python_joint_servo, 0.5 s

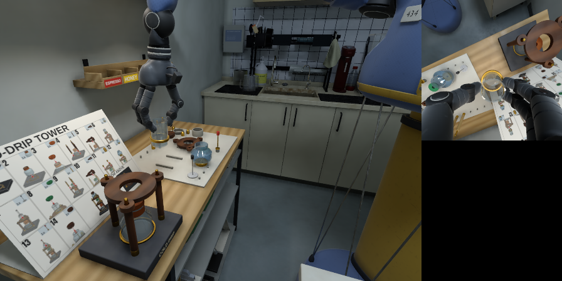R joints 104 25 -115 88 -71 8 122, 874 -133 271, 7 -3 -100, 86 51 5, 40, tips 0 -32 176, 15 31 178, -15 30 178. Torso joints 842. Base. Camera 873 518 492, -21 -89 -40, -97 23 1
arm.servo_j([1.812, 0.429, -2.011, 1.535, -1.236, 0.147, 2.134])
arm.gripper.move(0.040)
arm.move_thumb(0.000, -0.032, 0.176)
arm.move_index(0.015, 0.031, 0.178)
arm.move_middle(-0.015, 0.030, 0.178)
torso.move(0.842)
base.move(0.000, 0.000, 0.000)

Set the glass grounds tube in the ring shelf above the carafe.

arm.servo_j([1.828, 0.224, -2.012, 1.347, -1.244, 0.223, 2.156])
arm.gripper.move(0.026)
arm.move_thumb(0.000, -0.016, 0.172)
arm.move_index(0.015, 0.020, 0.175)
arm.move_middle(-0.015, 0.018, 0.174)
torso.move(0.840)
